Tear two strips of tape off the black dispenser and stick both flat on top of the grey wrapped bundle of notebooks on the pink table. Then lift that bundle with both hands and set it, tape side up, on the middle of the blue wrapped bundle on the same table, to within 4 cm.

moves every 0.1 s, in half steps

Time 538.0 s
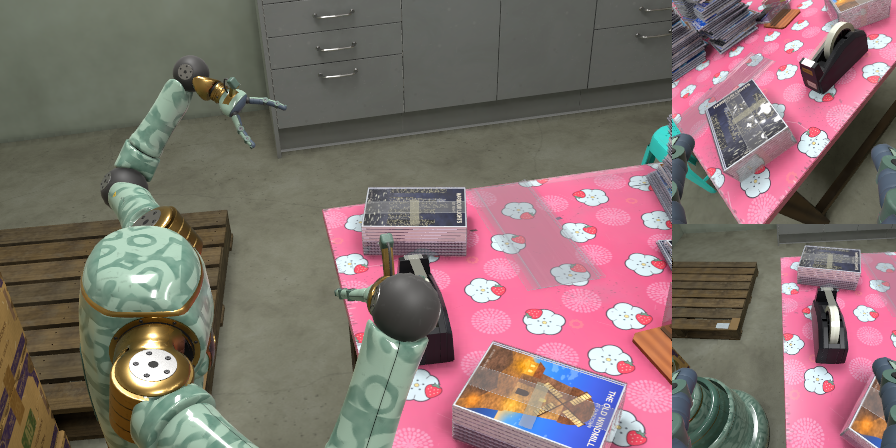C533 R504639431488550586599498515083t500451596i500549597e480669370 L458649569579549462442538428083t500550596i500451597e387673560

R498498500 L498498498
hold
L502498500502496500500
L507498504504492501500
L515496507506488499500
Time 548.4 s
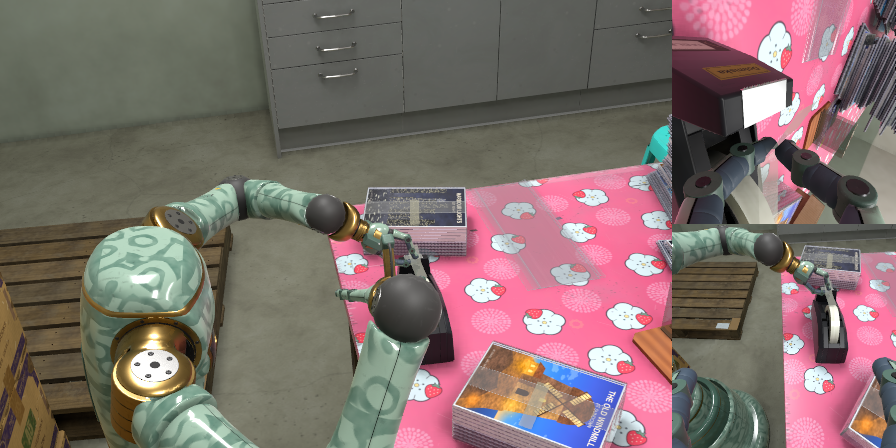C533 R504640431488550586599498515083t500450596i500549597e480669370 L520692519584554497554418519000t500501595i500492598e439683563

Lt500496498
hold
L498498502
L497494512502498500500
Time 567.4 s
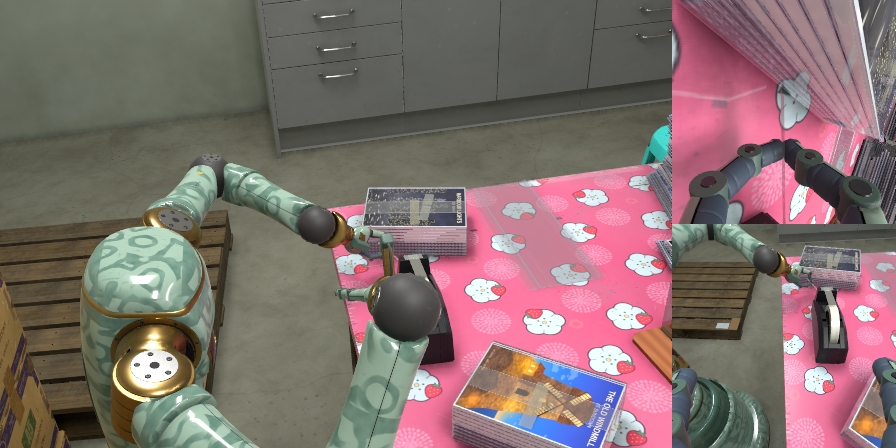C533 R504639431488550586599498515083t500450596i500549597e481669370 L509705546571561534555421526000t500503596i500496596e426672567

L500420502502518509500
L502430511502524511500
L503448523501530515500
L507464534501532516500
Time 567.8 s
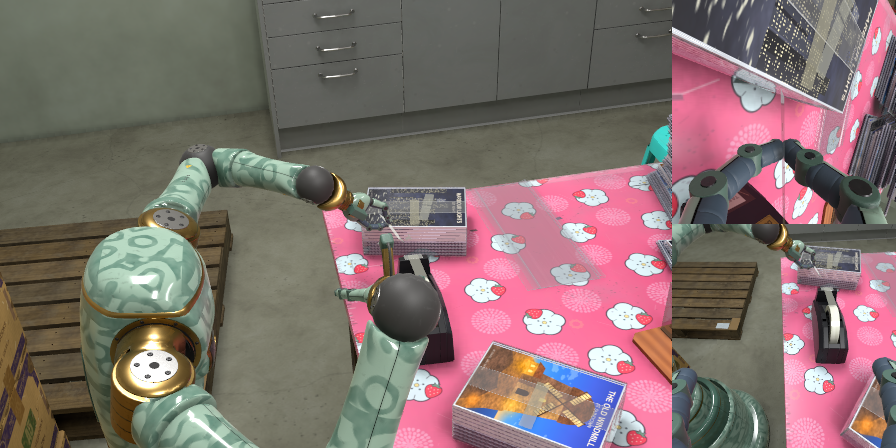C533 R504639431488550586599498515083t500450596i500549597e481669370 L510691549571567522566426514000t500503596i500496596e423667568

L509476543501532515500
L512486550501534515500
L513494556501534515500
L515502563503534515500
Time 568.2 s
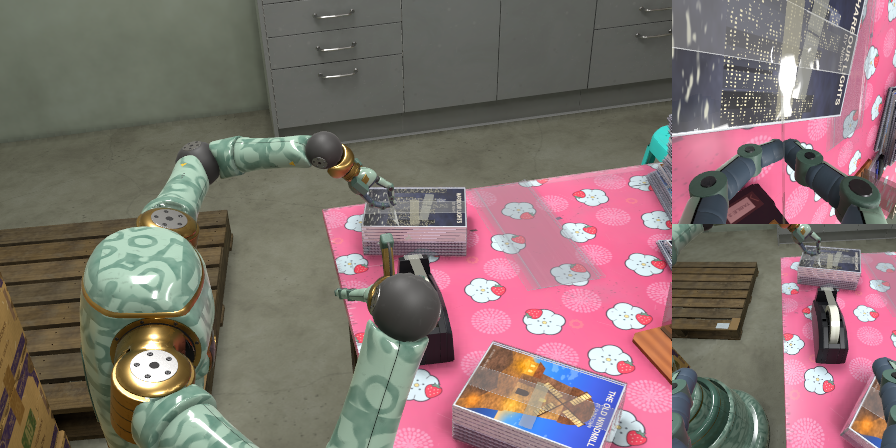C533 R504639431488550586599498515083t500450596i500549597e481669370 L513688559566575506575434497000t500503596i500496596e423666568

L516508569503532515500
L514512568501526513500
L513516562502518509500
L510522547
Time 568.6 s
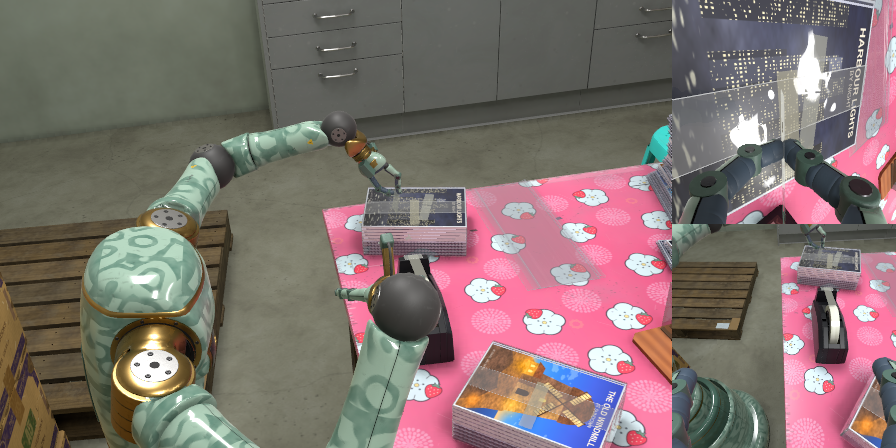C533 R504639431488550586599498515083t500450596i500549597e481669370 L516690572560580495578441482000t500503596i500496596e429668567

L506526530502504500500
L502524519500502500500
L502518511
L501510506
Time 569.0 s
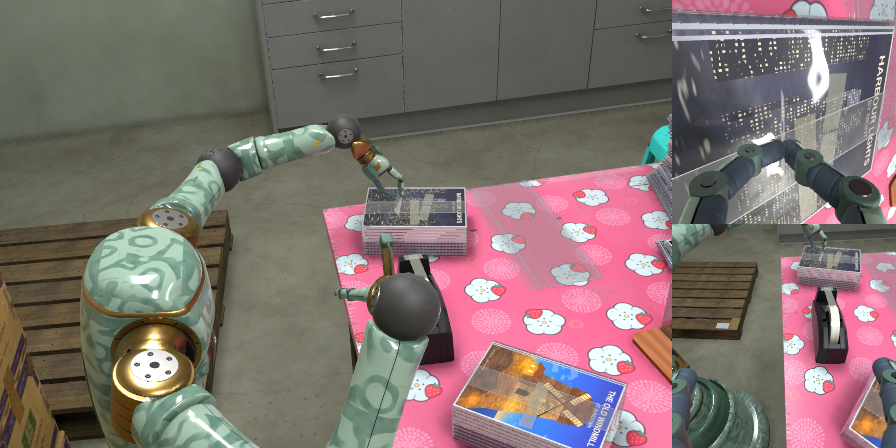C533 R504639431488550586599498515083t500450596i500549597e481669370 L518696579558581493578441480000t500503596i500496596e431669567

L498502502
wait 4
L498498498
L498496498
hold
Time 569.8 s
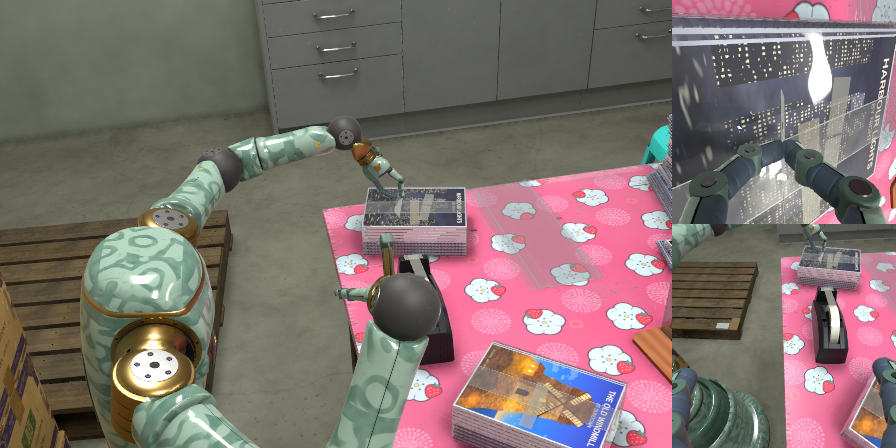C533 R504639431488550586599498515083t500450596i500549597e481669370 L518697579558581493579442480000t500503596i500496596e431670567

hold
hold
L498496498502500502500t500495497i500506497
L498496498503498507500t500501500i500501500
L498494498502498509500t500502500i500498500
